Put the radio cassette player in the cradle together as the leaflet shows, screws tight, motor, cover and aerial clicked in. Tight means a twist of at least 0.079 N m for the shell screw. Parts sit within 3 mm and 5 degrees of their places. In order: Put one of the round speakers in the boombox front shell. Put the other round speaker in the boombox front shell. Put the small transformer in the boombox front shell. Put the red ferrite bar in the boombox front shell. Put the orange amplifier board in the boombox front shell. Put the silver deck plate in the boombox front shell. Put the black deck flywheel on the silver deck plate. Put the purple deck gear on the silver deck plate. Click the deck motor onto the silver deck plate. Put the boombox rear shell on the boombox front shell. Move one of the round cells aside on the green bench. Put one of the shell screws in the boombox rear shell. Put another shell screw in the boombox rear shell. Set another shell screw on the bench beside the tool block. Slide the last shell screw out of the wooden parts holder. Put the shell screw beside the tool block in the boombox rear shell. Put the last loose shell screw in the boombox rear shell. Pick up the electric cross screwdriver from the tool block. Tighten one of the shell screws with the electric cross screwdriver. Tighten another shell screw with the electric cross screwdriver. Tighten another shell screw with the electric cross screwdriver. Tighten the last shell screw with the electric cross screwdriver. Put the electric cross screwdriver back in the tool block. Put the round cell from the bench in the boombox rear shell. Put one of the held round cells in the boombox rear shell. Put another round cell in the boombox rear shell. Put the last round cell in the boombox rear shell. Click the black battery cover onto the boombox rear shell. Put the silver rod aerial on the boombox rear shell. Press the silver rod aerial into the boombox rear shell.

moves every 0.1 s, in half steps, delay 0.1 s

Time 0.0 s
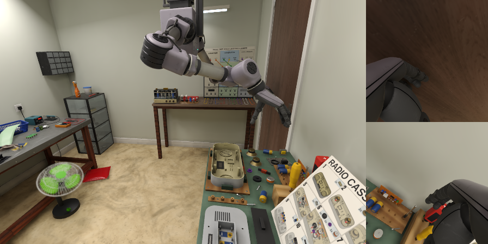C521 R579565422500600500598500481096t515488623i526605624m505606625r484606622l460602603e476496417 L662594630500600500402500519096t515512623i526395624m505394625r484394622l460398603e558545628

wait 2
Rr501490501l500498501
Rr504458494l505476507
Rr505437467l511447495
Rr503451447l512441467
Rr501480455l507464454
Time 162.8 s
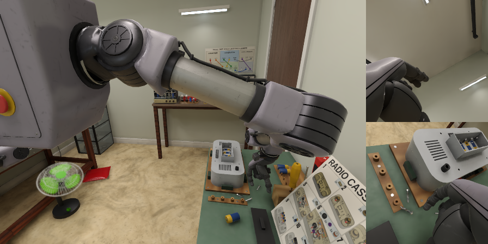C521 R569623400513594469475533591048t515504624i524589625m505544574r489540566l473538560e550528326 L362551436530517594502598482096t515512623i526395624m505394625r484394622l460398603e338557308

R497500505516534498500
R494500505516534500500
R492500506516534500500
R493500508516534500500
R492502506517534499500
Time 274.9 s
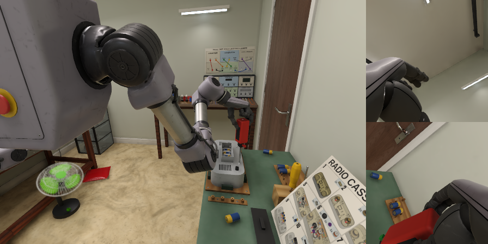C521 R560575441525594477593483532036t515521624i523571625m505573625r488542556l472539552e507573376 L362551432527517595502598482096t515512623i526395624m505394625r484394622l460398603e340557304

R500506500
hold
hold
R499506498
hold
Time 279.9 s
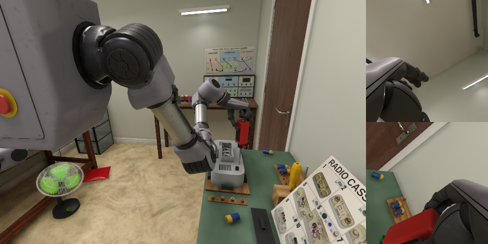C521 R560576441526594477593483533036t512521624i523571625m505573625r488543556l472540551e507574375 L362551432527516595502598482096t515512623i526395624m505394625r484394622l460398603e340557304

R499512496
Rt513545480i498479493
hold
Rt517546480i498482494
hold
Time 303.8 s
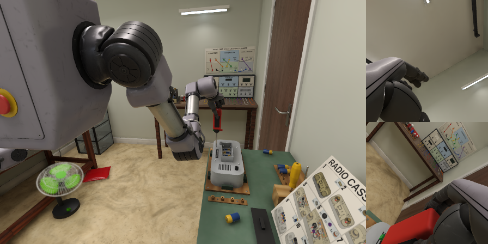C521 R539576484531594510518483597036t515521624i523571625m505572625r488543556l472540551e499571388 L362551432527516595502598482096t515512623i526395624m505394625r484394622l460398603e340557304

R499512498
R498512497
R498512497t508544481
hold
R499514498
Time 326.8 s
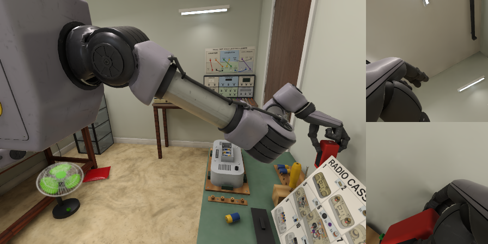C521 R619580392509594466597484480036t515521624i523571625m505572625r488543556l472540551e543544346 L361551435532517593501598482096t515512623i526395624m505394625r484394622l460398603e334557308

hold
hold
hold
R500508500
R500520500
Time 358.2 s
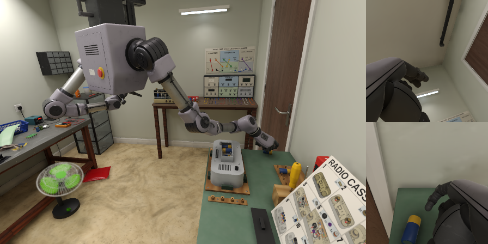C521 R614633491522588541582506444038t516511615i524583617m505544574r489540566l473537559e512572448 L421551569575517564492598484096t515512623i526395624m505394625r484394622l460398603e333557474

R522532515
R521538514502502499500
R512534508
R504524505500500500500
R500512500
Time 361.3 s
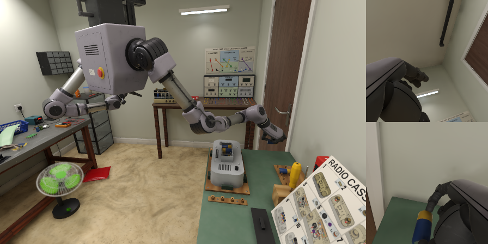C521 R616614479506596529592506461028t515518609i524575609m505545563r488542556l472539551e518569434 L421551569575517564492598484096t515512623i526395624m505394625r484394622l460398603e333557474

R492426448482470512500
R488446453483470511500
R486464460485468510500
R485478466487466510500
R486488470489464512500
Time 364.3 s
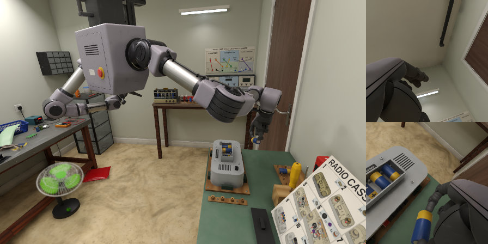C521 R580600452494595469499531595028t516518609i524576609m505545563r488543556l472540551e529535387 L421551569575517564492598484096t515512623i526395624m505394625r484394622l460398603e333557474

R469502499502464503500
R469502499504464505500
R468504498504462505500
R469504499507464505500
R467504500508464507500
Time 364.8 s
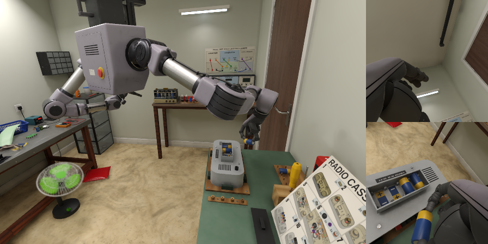C521 R572601452501596473466526590028t516518609i524576609m505545563r488543556l472540551e529533386 L421551569575517564492598484096t515512623i526395624m505394625r484394622l460398603e333557474

R468504498509464505500
R466506499511464507500
R466506499511464507500
R466508499511464507500
R468508498509468505500
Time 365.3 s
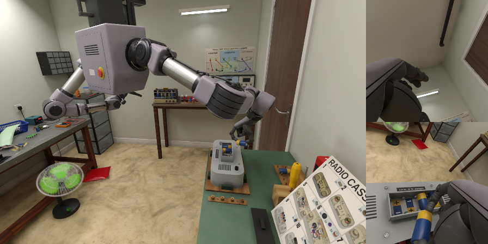C521 R563603452504598482437516576028t516518609i524576609m505545563r488543556l472540551e528533385 L421551569575517564492598484096t515512623i526395624m505394625r484394622l460398603e333557474

R479506499505480503500
hold
hold
hold
R484502500505486503500
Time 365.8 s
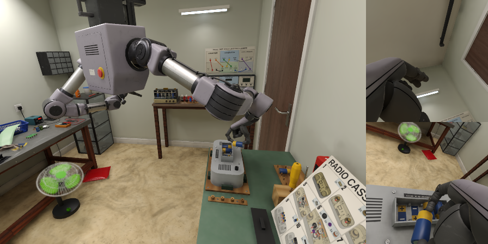C521 R561604452504599485430513570028t516518609i524576609m505545563r488543556l472540551e528533385 L421551569575517564492598484096t515512623i526395624m505394625r484394622l460398603e333557474

R470506498509470505500
R463510499509464505500
R464510500509464505500
R467508500511466507500
R469508499511466507500
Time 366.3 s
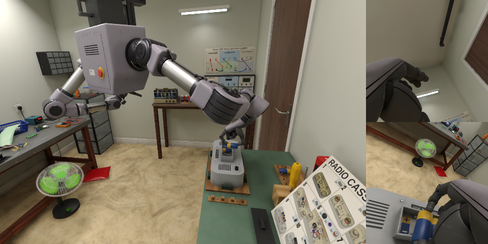C521 R553606452503600494413505550028t516518609i524576609m505545563r488543556l472540551e526537385 L421551569575517564492598484096t515512623i526395624m505394625r484394622l460398603e333557474

R476510499507472505500
R482512499505480503500
R487516500
R494518499500496500500
R499512498
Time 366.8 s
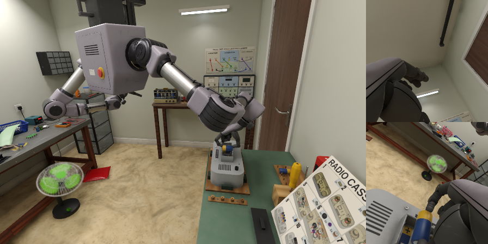C521 R548609452500600500406500533028t516518609i524576609m505545563r488543556l472540551e523543387 L421551569575517564492598484096t515512623i526395624m505394625r484394622l460398603e333557474

R500504500
hold
hold
hold
R502506499500502503500
R503514498
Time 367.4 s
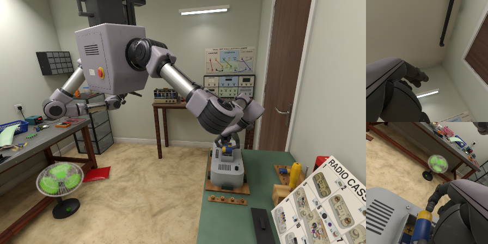C521 R548611452499600500406500533028t516518609i524576609m505545563r488543556l472540551e522545388 L421551569575517564492598484096t515512623i526395624m505394625r484394622l460398603e333557474

R502520499
R502520499501500502500t500505499
R500518500
R502518499
R500518500
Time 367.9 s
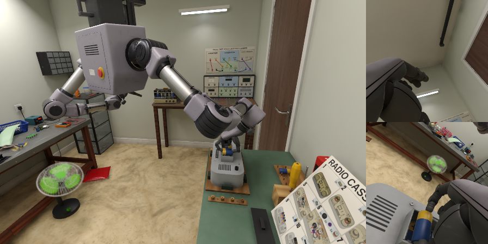C521 R548616452498600500406498533028t516518609i524576609m505545563r488543556l472540551e519551390 L421551569575517564492598484096t515512623i526395624m505394625r484394622l460398603e333557474

R500514500
R500508500
hold
R500502500
hold
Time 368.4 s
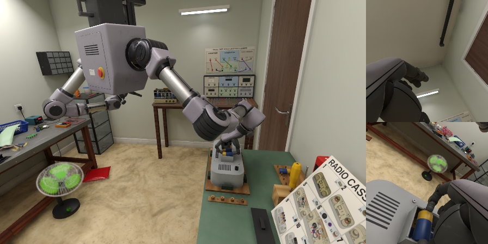C521 R548618452498600500406498533028t516518608i524576609m505545563r488543556l472540551e518552391 L421551569575517564492598484096t515512623i526395624m505394625r484394622l460398603e333557474

hold
Rt500502500i500497500
R500500500t500500501i500499500
Rt500499500i500501500
Rt500499500
Rt500498500i500501500
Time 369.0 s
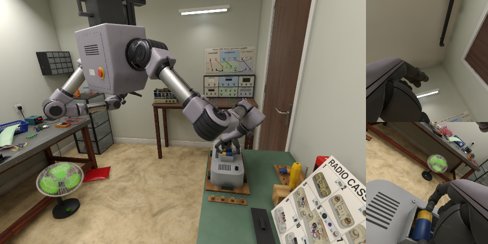C521 R548618452498600500406498533029t516517608i524577610m505545563r488543556l472540551e518552391 L421551569575517564492598484096t515512623i526395624m505394625r484394622l460398603e333557474

Ri500502501
Rt500496502i500502503
Rt500496503i500502503
R500500500t500497501
R502492499t500496504i500506506m500499503r500499502l500499502
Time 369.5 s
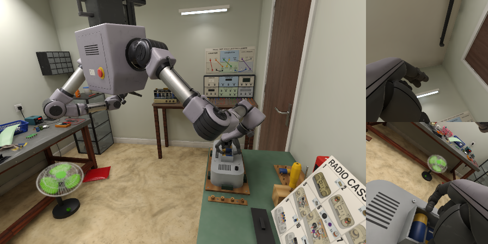C521 R548617452498600500406498533033t516513610i524578611m505545563r488543556l472540551e519552391 L421551569575517564492598484096t515512623i526395624m505394625r484394622l460398603e333557474

R504482499500504500500t500498504i500507507m500499507r500499505l500499504
R512480498500516500500i501507505m500498507r500499505l500499504
R520482499499526498500t500500502i500501500m500500506r500499505l500499505
R526482497499534498500i500498498m500500505r500499505l500499504
R530480496500536500500r500499504l500499503
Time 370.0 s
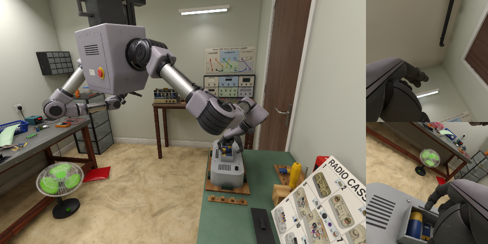C521 R551613451499600500411499546038t515511615i524584618m505543571r489541562l473538557e522546388 L421551569575517564492598484096t515512623i526395624m505394625r484394622l460398603e333557474

R535480495502538499500r500499503
R535480495502538499500i500499500l500500501
R536482494500538500500l500500501
R540484496501536502500
R540488496500536500500
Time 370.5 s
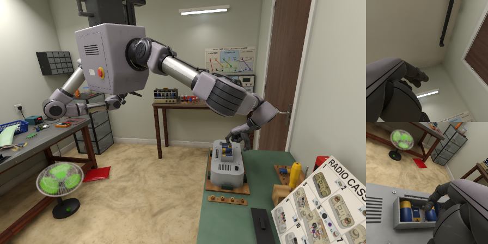C521 R562608450498600500434499575037t515511615i524582616m505543574r489540566l473538560e529527382 L421551569575517564492598484096t515512623i526395624m505394625r484394622l460398603e333557474

R537492496500538500500
R532494495500536500500
R529496498500536500500
R529498498502536499500
R530498496502538499500
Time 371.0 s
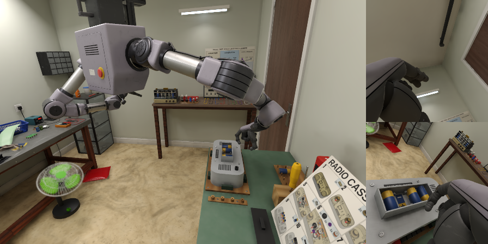C521 R570606449498600501463499593037t515511615i524582616m505543574r489540566l473538560e532515381 L421551569575517564492598484096t515512623i526395624m505394625r484394622l460398603e333557474

R535498495500538500500
R535500495500536500500
R535502495500536500500
R537500496499538498500
R537500496499538498500
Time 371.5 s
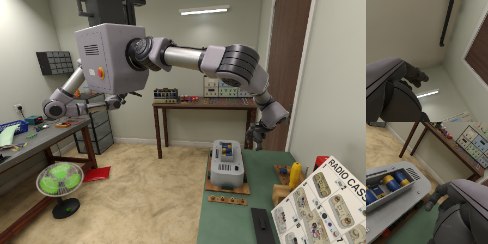C521 R580606448499600501497499600037t515511615i524582616m505543574r489540566l473538560e535507383 L421551569575517564492598484096t515512623i526395624m505394625r484394622l460398603e333557474

R536500497500536500500
R536500497500536500500
R537502496500538500500
R537500496499538498500
R536500497499536498500
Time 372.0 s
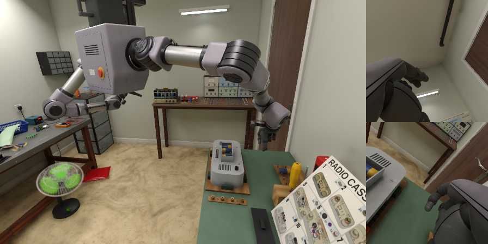C521 R589606446499600501528500596037t515511615i524582616m505543574r489540566l473538560e536506383 L421551569575517564492598484096t515512623i526395624m505394625r484394622l460398603e333557474

R534502498500536500500
R533506497502538499500
R530508496500538497500
R532508498499538498500
R529510498500538500500
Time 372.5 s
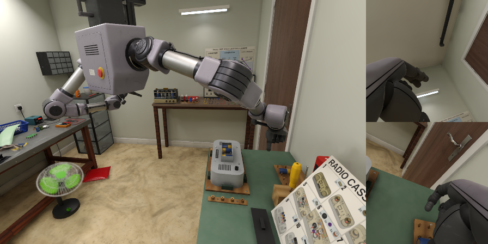C521 R598607445499600501561500579037t515511615i524582616m505543574r489540566l473538560e528522379 L421551569575517564492598484096t515512623i526395624m505394625r484394622l460398603e333557474

R529514498500540500500
R528518496499538498500
R528522496499538498500
R528524496499536498500
R526526497499538498500
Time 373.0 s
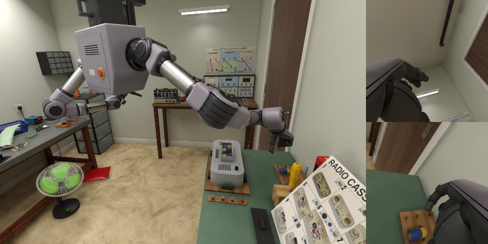C521 R606612444499600501584500554037t515511615i524582616m505543574r489540566l473538560e521542384 L421551569575517564492598484096t515512623i526395624m505394625r484394622l460398603e333557474

R522528498499538498500
R519532498500538500500
R519532498500536500500
R517532499499536498500
R517534499499538498500
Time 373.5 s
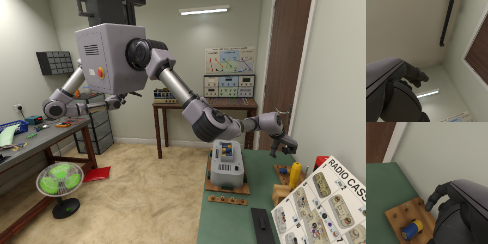C521 R611619444499600501598500522037t515511615i524582616m505543574r489540566l473538560e517558397 L421551569575517564492598484096t515512623i526395624m505394625r484394622l460398603e333557474

R516534498499538498500
R516532498499536498500
R517532499500536500500
R517534499500536500500
R517530499497534500500
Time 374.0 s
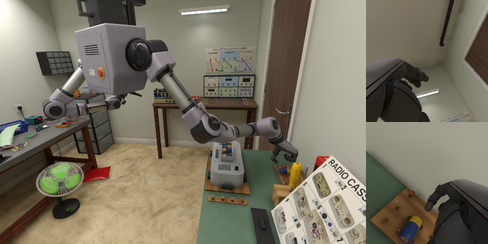C521 R615628443500600501599500488037t515511615i524582616m505543574r489540566l473538560e517566413 L421551569575517564492598484096t515512623i526395624m505394625r484394622l460398603e333557474

R512526498497530500500
R510520500499524498500
R507514499500516500500
R504508499500510500500
hold
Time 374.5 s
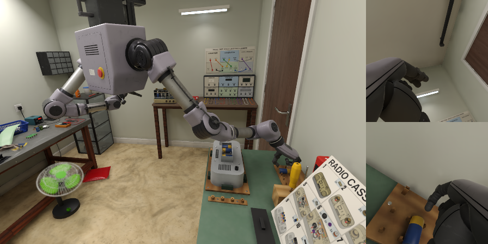C521 R618633443500600500595501470037t515511615i524582616m505543574r489540566l473538560e519567422 L421551569575517564492598484096t515512623i526395624m505394625r484394622l460398603e333557474

R502502499
hold
hold
hold
R498508501
R498516501500502500500
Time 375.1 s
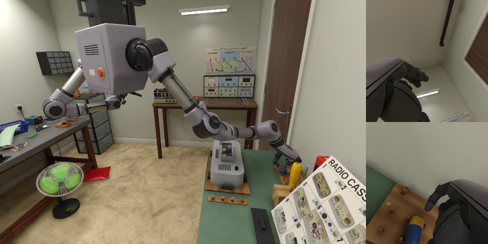C521 R618633443500600500595500469037t515511615i524582616m505543574r489540566l473538560e519567423 L421551569575517564492598484096t515512623i526395624m505394625r484394622l460398603e333557474

R498522501
R500524500
R500520500
R500514500
hold
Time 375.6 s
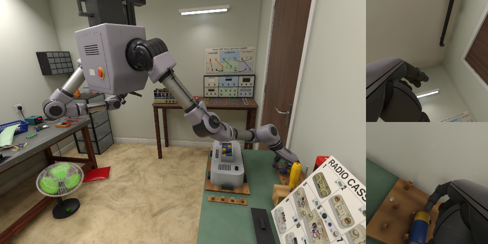C521 R618638443500600500595500468037t515511615i524582616m505543574r489540566l473538560e519568427 L421551569575517564492598484096t515512623i526395624m505394625r484394622l460398603e333557474

hold
R500500500
Rt500503495i500497495
Rt500506493i499493493
Rt500509495i499491495
Rt500504498i500496498
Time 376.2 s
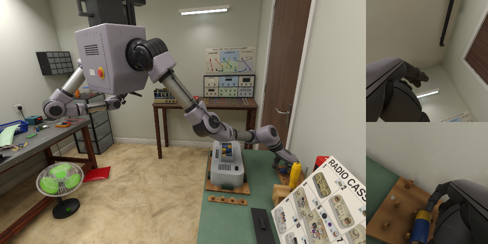C521 R618639443500600500595500468030t515515610i524577611m505543574r489540566l473538560e519568427 L421551569575517564492598484096t515512623i526395624m505394625r484394622l460398603e333557474

Rt500499500i500501500
Rt501501500i500499499m500500499r500500499l500500499
Rt501505500i500496499m500500497r500500497l500500497
Ri500495499
Rt500506498i500494498m500500497r500500497l500500498
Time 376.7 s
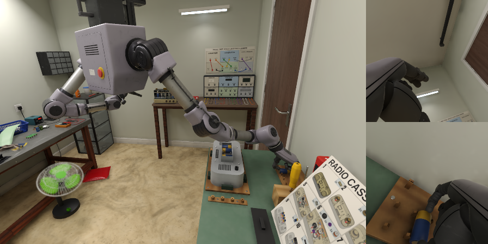C521 R618639443500600500595500468027t516517609i523575610m505543572r489540564l473538558e519568427 L421551569575517564492598484096t515512623i526395624m505394625r484394622l460398603e333557474

Rm500500497r500500497l500500498
Rt500507498i499493498m500500497l500500498
Rt501505499i500495499m500500497r500500497l500500498
Rm500500497r500501498l500501498
R500496500
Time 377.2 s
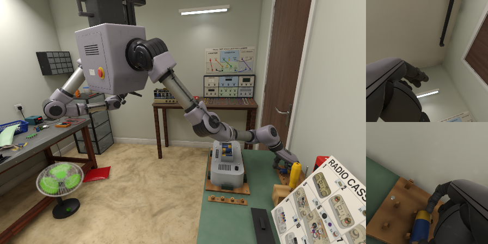C521 R618639443500600500595500468026t515518608i523575610m505543566r489540559l473538554e519568427 L421551569575517564492598484096t515512623i526395624m505394625r484394622l460398603e333557474

R500486500
R497476500
R496466501t501506499i500494498m500501500r500501499
R487454503i500493498m500501499l500501499
R474436506
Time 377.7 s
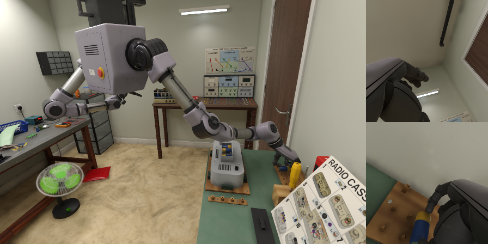C521 R616632444500600500595500468026t515518609i523574610m505544565r488542558l473539553e518568421 L421551569575517564492598484096t515512623i526395624m505394625r484394622l460398603e333557474

R462422507t501507499m500501498r500501498l500501498
R453412509
R443414512
R430428515
R412448518
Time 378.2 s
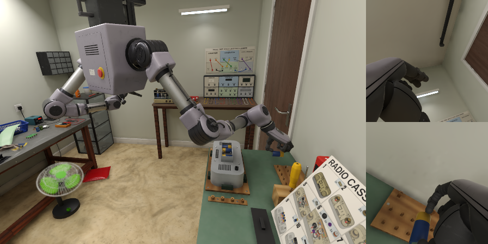C521 R605613446501600500595499468027t515518609i523574610m505545563r488543556l472540551e514565407 L421551569575516564492598484096t515512623i526395624m505394625r484394622l460398603e333557474

R401472520
R397490521
R397498521
R395500522500502500500
R397502521
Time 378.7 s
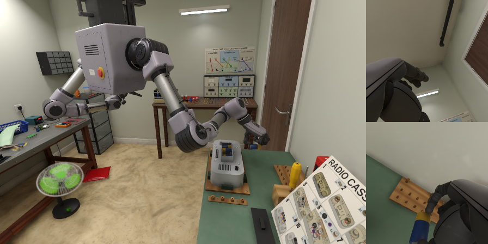C521 R579607451501600500595499468027t515518609i523574610m505545563r488543556l472540551e503567397 L421551569575517564492598484096t515512623i526395624m505394625r484394622l460398603e333557474

R395502522
R399500521
R412502518
R430504515
R452510510
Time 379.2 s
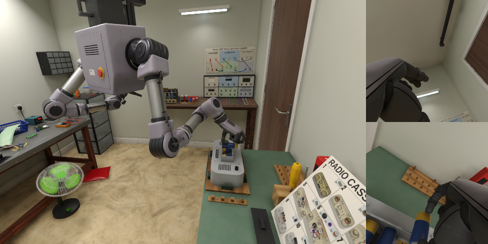C521 R553607457501600500594499467027t515518609i523574610m505545563r488543556l472540551e478578405 L421551569575517564492598484096t515512623i526395624m505394625r484394622l460398603e333557474

R478516505
R494516502
hold
hold
hold
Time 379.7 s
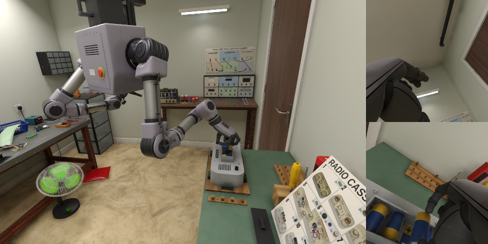C521 R549610458501600500594499467027t515518609i523574610m505545563r488543556l472540551e468580409 L421551569575517564492598484096t515512623i526395624m505394625r484394622l460398603e333557474

R501506502
R501514504
R500518503
R500518500500498500500
R500520500
